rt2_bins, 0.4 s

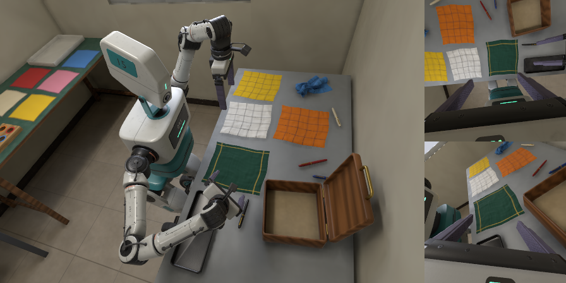R 409 -209 166, -5 74 -67, 78 -39 -49, 128. L 369 49 413, 0 0 -100, 0 -100 0, 128. Base. Camera 594 -657 1052, -27 57 -77, 96 25 -15

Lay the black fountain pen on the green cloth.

0 143 140 98 81 112 170 0 128 128 128 128 128 128 0 128 128 128
